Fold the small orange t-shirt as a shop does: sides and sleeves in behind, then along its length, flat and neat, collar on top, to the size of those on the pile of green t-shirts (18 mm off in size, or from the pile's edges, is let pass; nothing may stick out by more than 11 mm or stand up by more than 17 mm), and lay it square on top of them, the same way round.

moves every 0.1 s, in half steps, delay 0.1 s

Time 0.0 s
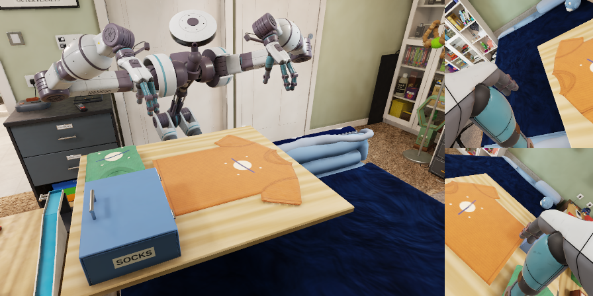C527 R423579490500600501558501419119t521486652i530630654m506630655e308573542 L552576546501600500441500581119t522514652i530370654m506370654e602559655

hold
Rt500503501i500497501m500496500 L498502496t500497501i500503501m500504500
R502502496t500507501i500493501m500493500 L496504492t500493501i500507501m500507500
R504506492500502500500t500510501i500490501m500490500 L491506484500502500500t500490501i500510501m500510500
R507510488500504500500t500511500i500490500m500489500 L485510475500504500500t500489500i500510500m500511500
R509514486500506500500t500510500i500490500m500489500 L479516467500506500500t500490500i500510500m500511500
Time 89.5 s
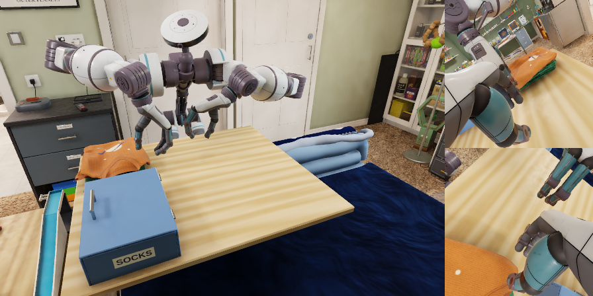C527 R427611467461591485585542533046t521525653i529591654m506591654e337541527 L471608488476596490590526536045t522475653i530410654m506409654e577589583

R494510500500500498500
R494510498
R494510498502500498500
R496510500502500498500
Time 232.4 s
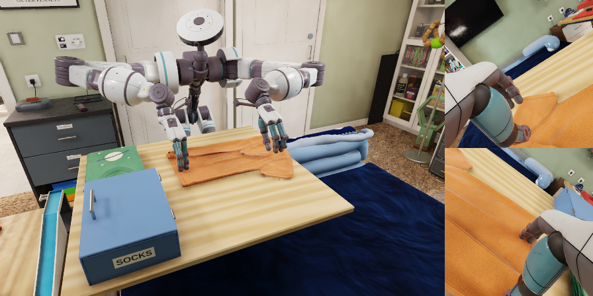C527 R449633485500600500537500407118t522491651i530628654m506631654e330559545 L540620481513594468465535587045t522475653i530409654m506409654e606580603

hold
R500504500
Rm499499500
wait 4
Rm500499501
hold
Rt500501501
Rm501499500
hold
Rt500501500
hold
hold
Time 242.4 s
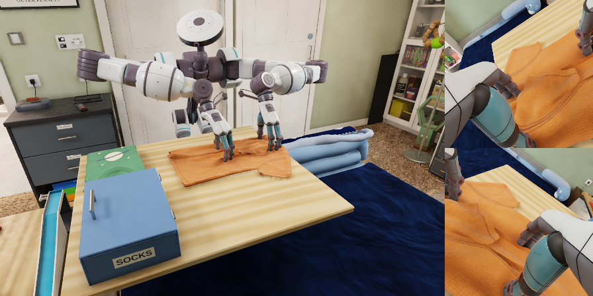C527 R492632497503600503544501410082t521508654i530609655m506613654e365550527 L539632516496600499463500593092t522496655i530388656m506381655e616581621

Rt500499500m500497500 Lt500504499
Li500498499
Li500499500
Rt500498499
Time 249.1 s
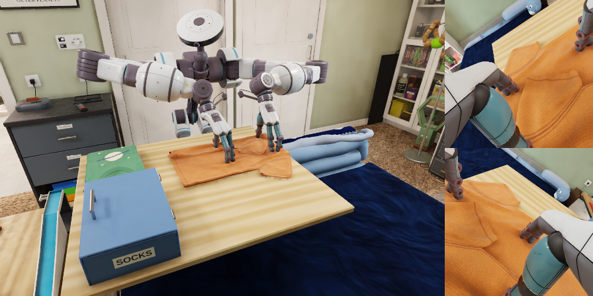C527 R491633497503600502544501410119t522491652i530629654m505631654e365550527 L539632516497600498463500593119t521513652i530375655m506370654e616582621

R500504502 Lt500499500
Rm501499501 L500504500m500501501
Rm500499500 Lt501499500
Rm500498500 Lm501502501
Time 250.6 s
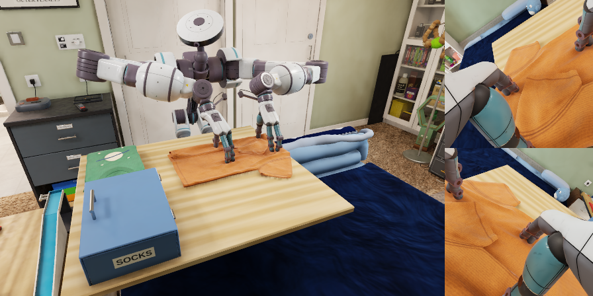C527 R491633498503600502544500410118t522491652i530629654m506630654e365550527 L539632517497600498463500593116t522509652i530375655m506370654e616582621

hold
hold
Lm499501501
hold
Rm499500500
hold
R500504500
Lm500501500
Rm500500501
hold
L500504500
Rm501500500
hold
hold
Lt501500500
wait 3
R500498500t499504502i500499500m500499499 L500498500t499497502i500498499
R500492500t499510502i500496501m500496500 L500492500t499489503i500501500m500504500
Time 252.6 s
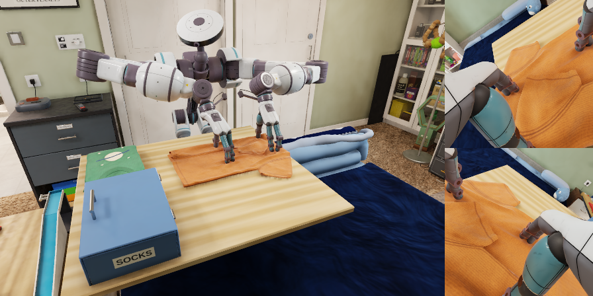C527 R491633498503600502544500410118t522491652i530629654m506630655e365550527 L539632517497600498463500593116t522508652i530375655m506370654e616582621

R500480498t499512501i500493501m500493500 L500480498502500500500t499486501i500504499m500508500
R498470498498502502500t500511499i500491500m500490500 L498472496502502498500t499488500i500505499m500510500
R496468498t500508499i500490500m500489500 L498468494502502498500t500493499i500505498m500510500
R496474496t500508500i500490500m500489500 L502472492502500498500t500493500i500506499m500510500
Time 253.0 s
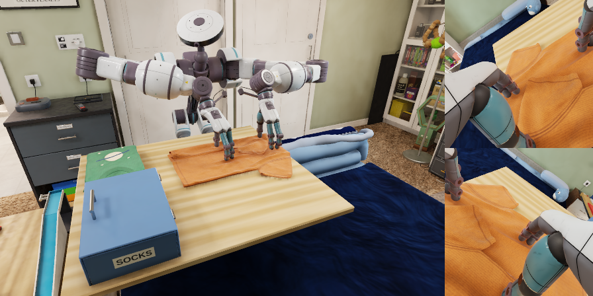C527 R491629497503600502543500410098t522503654i529621655m506623654e364548528 L539628517497600499463500593095t522495654i530382656m506378655e616580620

R491478484t500509500i500490500m500489500 L505478482t500491500i500508500m500511500
R487482475500502502500t500510500i500490500m500489500 L505482470t500490500i500509500m500511500
R479484467t500511500i500490500m500489500 L506482458t500491500i500510500m500511500e487488475
R476486459t500510500i500489500m500490500 L508482448500500498500t500491500i500511500m500511500e485484471
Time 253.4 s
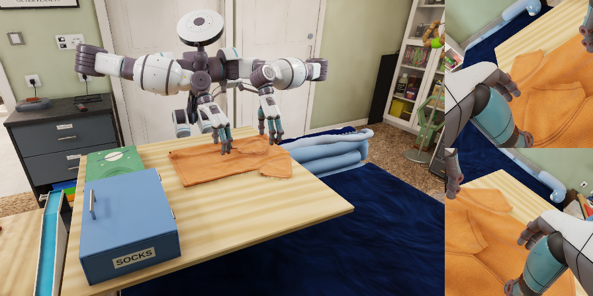C527 R489624495502600501543500410074t522514653i529608655m506609654e363545529 L540623513498600500463499593074t521486653i530391655m506391655e615578618

R472486453498502500500t500508500i500489500m500490500 L511484440t500492500i500511500m500511500e482490465
R472488449t500501500i500489500m500489500 L511488436t500494500i500511500m500511500e480494463
R470490447500502502500t500501500i500495500m500495500 L513492435t500499500i500505500m500505500e480492465
R470490445500502502500t500502500i500496500m500495500 L511492434t500499500i500505500m500504500e476494461
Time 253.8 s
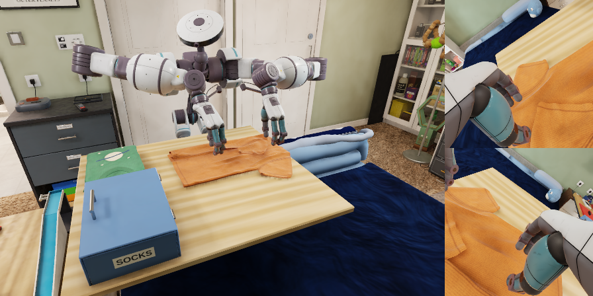C527 R484621485501600500542500409051t522524653i529594655m506595654e359546531 L542620501499600501463499593050t521476653i530405655m506405655e611576610

R472494449t500498500i500499500m499500500 L511494436t500492498i500506499m500503499
R474498451498502500500t500508499i500493499m500496499 L509500440500500498500t500500499i500501500m500501500
R476498451t500501500i501499500m500499500 L511500442t500498500i500502500m500501500
R476500453500502500500t500504500i500497500m500498500e494514498 L509502444t500503501i500499500
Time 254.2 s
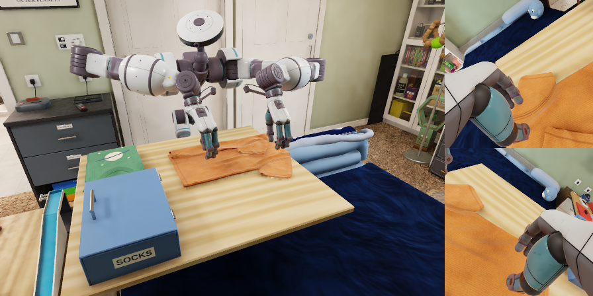C527 R478620474500600500540500409046t522524653i529590654m506591654e356547532 L544619488499600502463498593041t522471652i530411654m506409654e606575603

R474504451t500498500i500503500m500500501 L509502442
R474504447500502500500i500502500 L509504440i500499500
R476506447498502500500 L509508440e475500469
R478506449498502500500 L511508440e475498471
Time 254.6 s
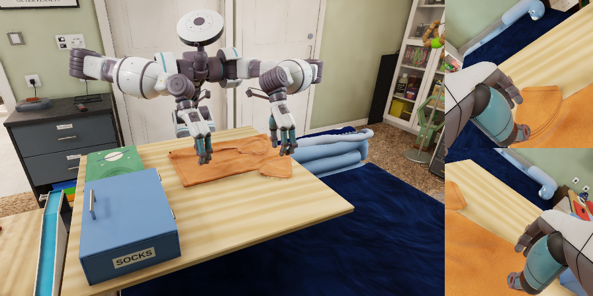C527 R473620463500600501539501408043t522526653i530590654m506590655e355549531 L546619475499600502463498593043t521474653i530410654m506410654e600576595

R478506453 L511506444
R480506455500502500500 L506508448498500500500
R482508459500504500500 L506510454
R486510465 L506512460
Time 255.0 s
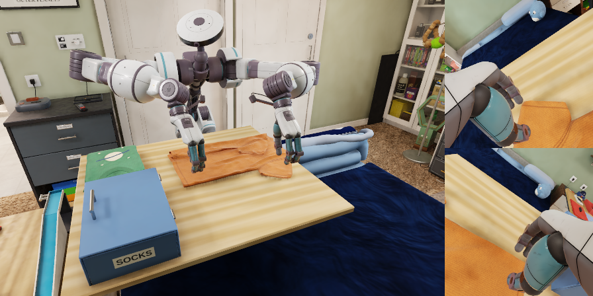C527 R468621453500600501538500408044t522525653i530590654m506590655e355551531 L548621463499600502463498593044t521474653i530410654m506410654e594576588

R489510473 L505514470
R493512480 L503516478
R495514486 L503518486
R496518490 L500518490
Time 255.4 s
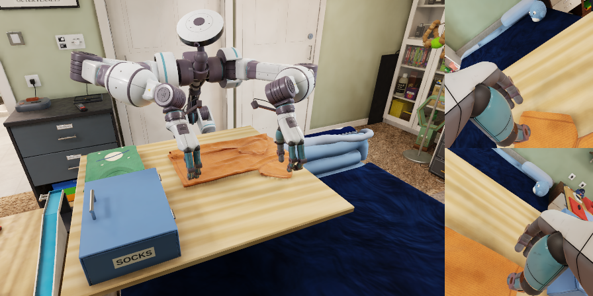C527 R466623447500600501537501407044t522525653i530590654m506590655e356552530 L549624457499600502463498593044t521474653i530410654m506410654e591578584

R498516494 L500516494e498502498
R500512496 L500512496e500498500
hold
hold
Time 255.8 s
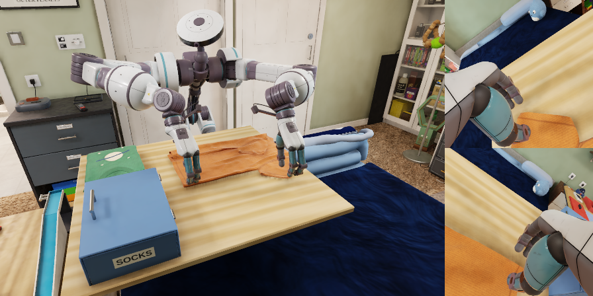C527 R465627445500600500537500407044t522525653i530590654m506590655e357554529 L549627455500600501463499593044t521474653i530410654m506410654e590579583

hold
hold
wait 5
R500504500 L500504500
R498508500 L500506500
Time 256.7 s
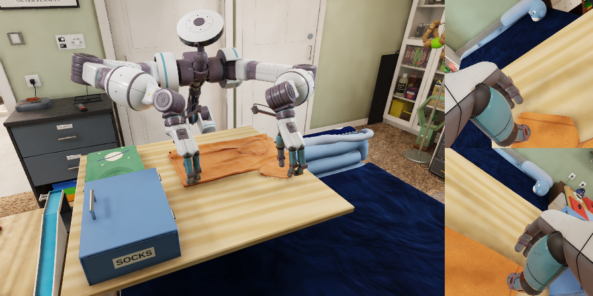C527 R465627445500600500537500407044t522525653i530590654m506590655e357554529 L549627455500600501463499593044t521474653i530410654m506410654e590579583

R498512498 L502510498
R498512498 L502510496
R498514498 L502512496498500500500
R496512498 L502510498
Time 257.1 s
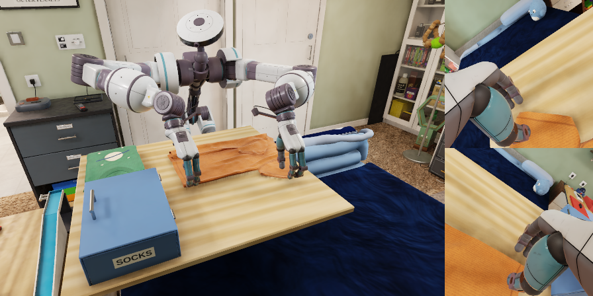C527 R465629445500600500537500407044t522525653i530590654m506590655e357555529 L550629454500600501463499593044t521474653i530410654m506410654e590580583

R496510498 L502510500
R498508498498500502500 L500508498
hold
hold
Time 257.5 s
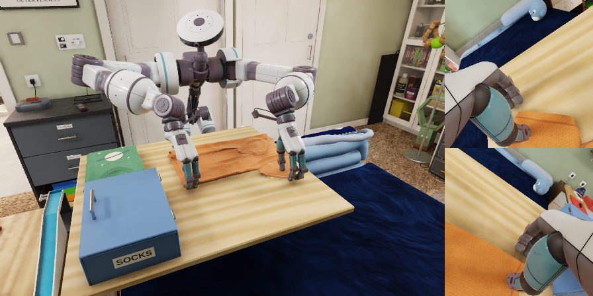C527 R464631445500600500537500407044t522525653i530590654m506590655e357556529 L550631454500600500463500593044t521474653i530410654m506410654e590581583

hold
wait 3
L500498502
hold
hold
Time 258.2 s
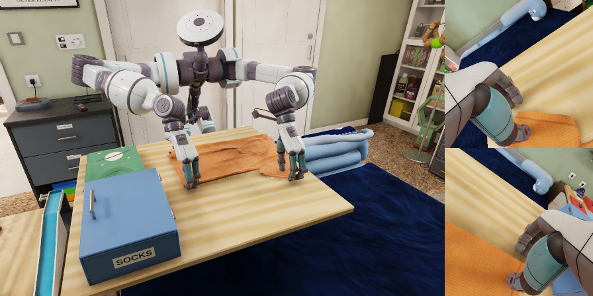C527 R464631444500600500537500407044t522525653i530590654m506590655e357555529 L550631454500600500463500593044t521474653i530410654m506410654e590581583

hold
R500502500
R500504500 L500504498
R500506500 L500506500
R500506500 L500508500
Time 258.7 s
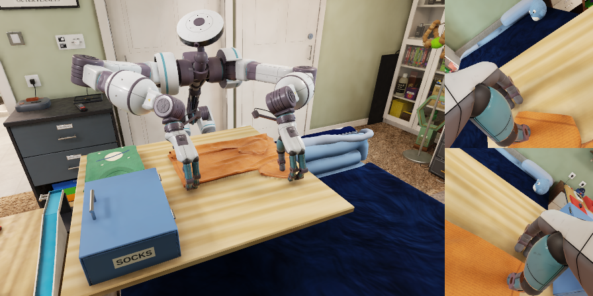C527 R464632445500600500537500407044t522525653i530590654m506590655e357556529 L550631454500600500463500593044t521474653i530410654m506410654e590582583

R500508500 L500506500
R500508500 L500506500
R500508500 L500508500
Lt500501500
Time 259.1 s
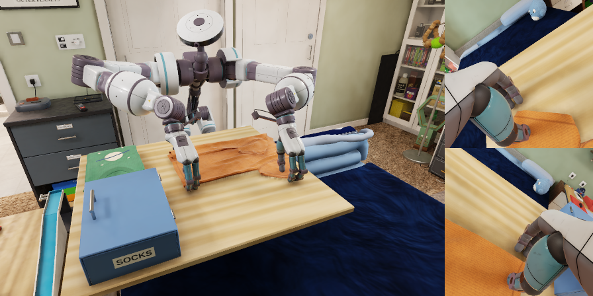C527 R464632445500600500537500407044t521526653i530590654m506590655e357556529 L550632454500600500463500593043t521473653i530410654m506410654e590582583

hold
R500510498t500500501
Lt500502500
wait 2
R498510498t500502500i500499500m500497499 Lt500500501i500501500m500502500
Rt500506500i500496500m500494500 Lt500497500i500504500m500505500
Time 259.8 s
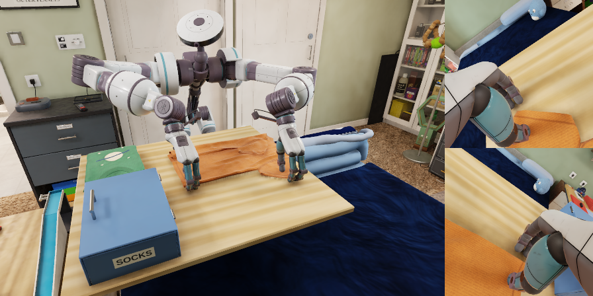C527 R464632445499600500537500407044t521526653i530590654m506590655e357556528 L550632454499600500463499593043t521473653i530410654m506410654e590582583

Lt500496500
R498508498i500496500m500495500 L502508498t500495500i500504500m500505500
Rt501506499i500496500m500494499 Li500504500m500505500
Rt501506500i500496500m500494500 Lt500496500i500504500m500505500
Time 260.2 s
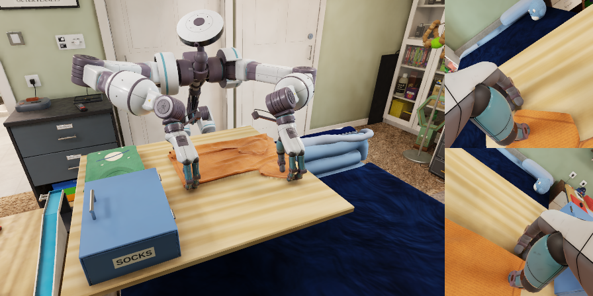C527 R464632445499600500537500407034t521530654i530586654m506583655e357556529 L550632455499600500463499593035t521471653i530414654m506416654e590582583

Ri500496500m500495500 Lt500495500i500504500m500505500
Rt500505500i500496500m500495500 Lt500495500i500504500m500505500
R500510498t500506500i500495500m500495500 Lt500495500i500504500m500505500
Rt500506499i500495500m500495500 Lt500495500i500504500m500505500
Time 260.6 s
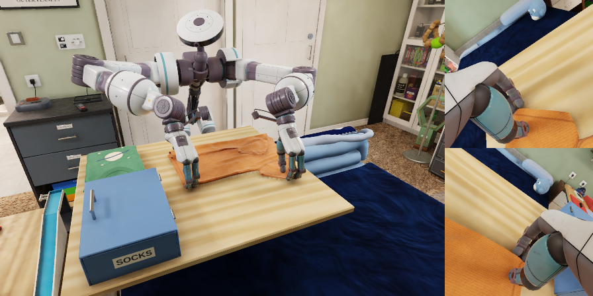C527 R464632445499600500537500407024t521534654i530580654m506576654e357556529 L550632455499600500463499593026t521467653i530419654m506422654e590582583

Rt500506500i500495500m500495500 Lt500494500i500504500m500505500
Rt500506500i500495500m500495500 Lt500494500i500504500m500505500
Rt500506500i500495500m500495500 Lt501493500i500505500m500505500
Rt500507499i500495500m500495500 Lt501493499i500505500m500505500
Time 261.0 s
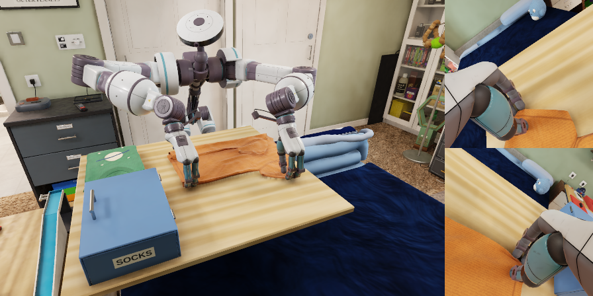C527 R464632445500600500537500407013t521539654i530574655m506570655e357556529 L550632455499600500463499593016t521462654i530424655m506428655e590582583

Rt501507499i500495500m500494500 Lt501493499i500505500m500505500
Rt501507500i500495500m500494500 Lt500494500i500505500m500505500
Ri500494500m500494500 L500510498t500495500i500505500m500505500
Rt500506500i500494500 Lt500495500i500505500m500505500
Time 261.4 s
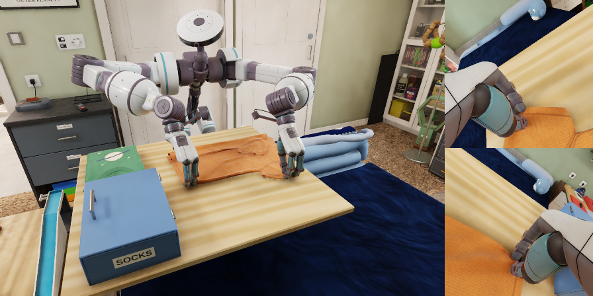C527 R464632445500600500537500407000t521545654i530568655m506564655e357556529 L550632455499600500463500593003t521456654i530430655m506435655e590582583

Rt500503499i500494499 Lt501493500i500506500m500504500
Rt501509497i500495498m500497498 Li500506500
R500510496t502520493i499488495m500494496 Lt501496499i500503499
Rt503529489i499483493m501491495 Lt502485495i500510496m500505497
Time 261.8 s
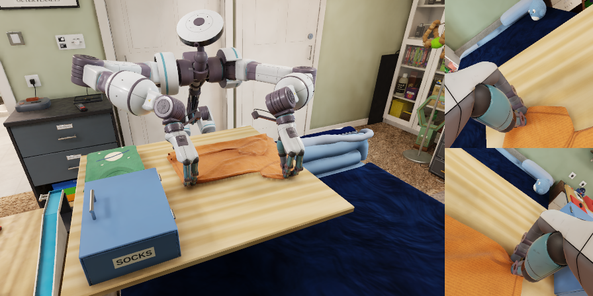C527 R464632445500600500537500407000t521546654i530565655m506561655e357556529 L550632455500600500463500593000t521453655i530436655m506438655e590582583

Rt504532487i499480491m501490495 L502510496t503474491i499515494m501509496
Lt504468487i499517492m501510494
R500510498
hold
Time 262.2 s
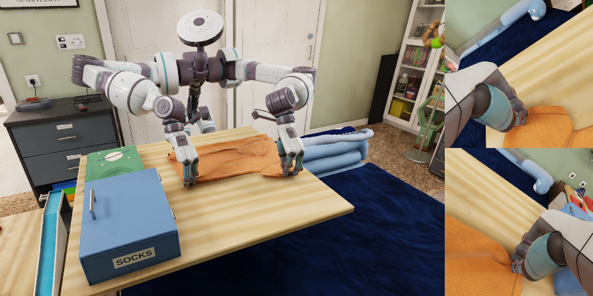C527 R464632445500600500537500407000t521548654i530564655m506560654e357556529 L550632454500600500463500593000t520452654i529440654m506439655e590582583

hold
L502510498
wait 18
R500506498 L502506498
R498502498 L502500498
R498496500502500498500 L502488500
R498490502 L500474504
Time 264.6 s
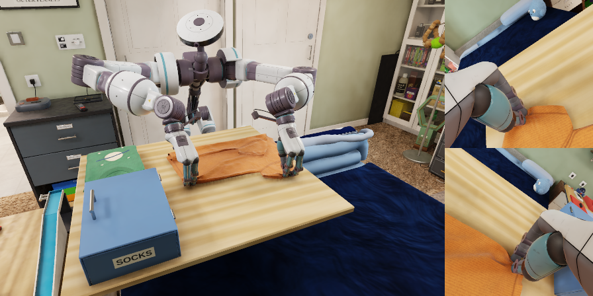C527 R464632445499600500537500407000t521548654i530564655m505559654e357556529 L550632454500600500463500593000t520451654i529440654m506439655e590582583

R498482504 L496460510
R498480506 L493456516500498498500
R498482508 L491458522e508476510
R498486508 L489458524500500500500e509472512
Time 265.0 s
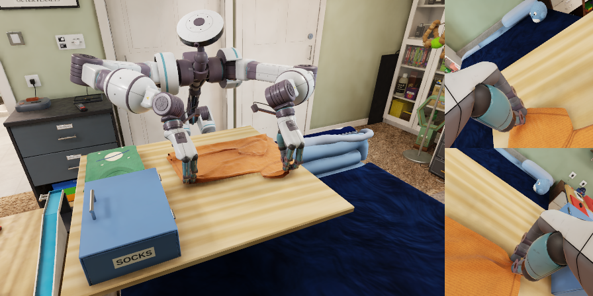C527 R464629445500600500537500407000t521548654i530564655m505559654e356555530 L549624456500600500463500593000t520450653i529439654m506439655e591579584

R496486510 L491460526
R496486510 L491466530500500500500
R495488512498500500500 L489470532498500498500
R495488512496500500500 L487470531
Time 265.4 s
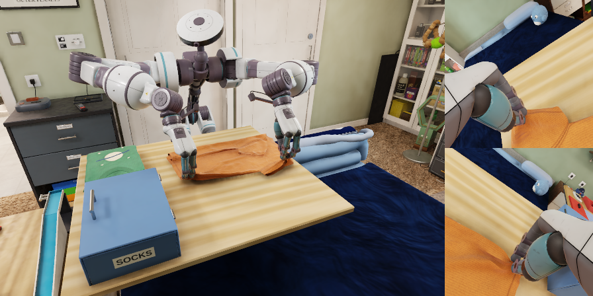C527 R463626447500600500537500407000t521548654i530564655m505559654e354553531 L547616462500600500462501593000t520450653i529439654m506439655e593575587

R493490512496500498500 L486472535496500500500
R493490512496500498500 L486474537496500500500
R495492512496500498500 L484478539498500498500e517482523
R495492512 L484482539498500498500
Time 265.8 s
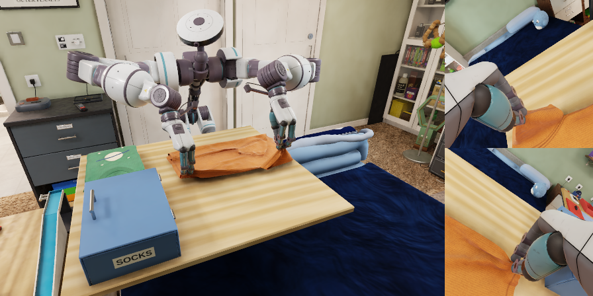C527 R462624450501600497537497407000t521548654i530564655m505559654e351552533 L544610469501600496463504593000t520450653i529439654m506439655e597573591

R493496514498500500500 L484486539498500498500
R493496516496500500500 L486488539498500500500
R493498518496500498500 L486490541498500500500
R493498516 L484492541
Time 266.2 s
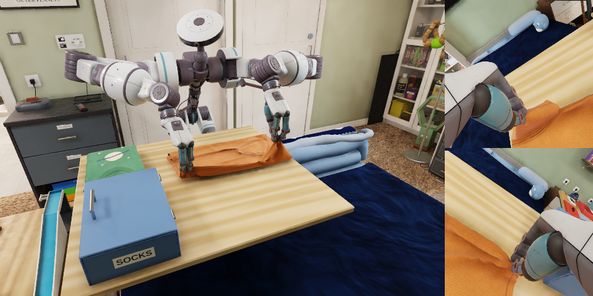C527 R461623453502600495537494407000t521548654i530564655m505559654e348552534 L541607477503600494463507592000t520450653i529439654m506439655e600570596

R493498514498500500500 L484494537498500498500
R495500512498500500500 L489496532e509492514
R498500510 L493500522e507490512
R498500508 L495500514
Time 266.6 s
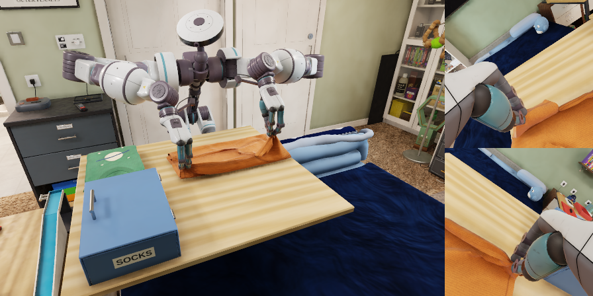C527 R459622456503600493537492407000t521548654i530564655m505559654e345552536 L538605485504600492463509592000t520450653i529439654m506439655e603570600

Re494506502
L498500502
L500500500
hold
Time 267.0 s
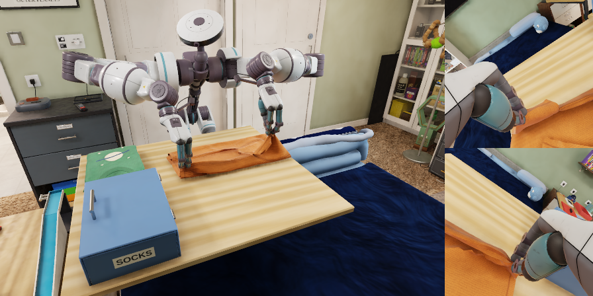C527 R459622457503600493537492407000t521548654i530564655m505559654e344553537 L537605487504600492463509592000t520450653i529439654m506439655e603569600

hold
hold
R498500502498500500500 L498500504
R498500506 L495502512498500500500
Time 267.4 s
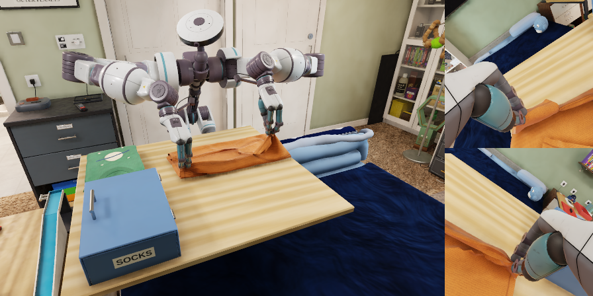C527 R459622457503600493537492407000t521548654i530564655m505559654e344553536 L537605487504600492463508592000t520450653i529439654m506439655e604569600

R496500510498500498500 L491502522
R495502514496500498500 L489504530498500500500
R493502516 L484506535496502500500
R493502516496500498500 L484510537
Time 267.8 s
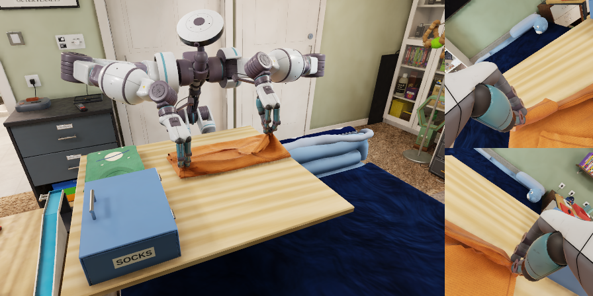C527 R458622459504599490537490408000t521548654i530564655m505559654e342554538 L535606492504599491463510592000t520450653i529439654m506439655e605570602

R495504516 L486514537498500498500e509500514
R493504514496502498500 L486516535498500498500e509500514
R493506514 L486518533e507502512
R495508512498500500500 L487522531498500500500
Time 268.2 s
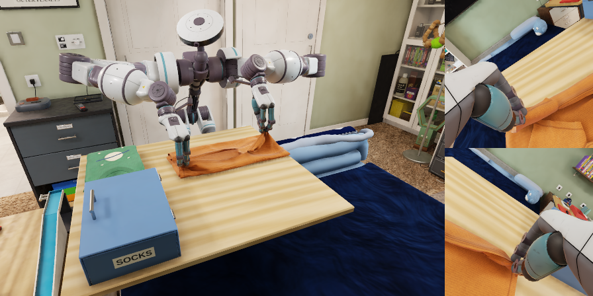C527 R457623462505599488536487408000t521548654i530564655m505559654e339555539 L532609500505599488464513592000t520450653i529439654m506439654e607571606

R495510512498498500500 L489528530498500500500
R496510510496500500500 L489532528498500500500
R496510510 L489532528498500498500
R496512508498500498500 L489532528498500498500
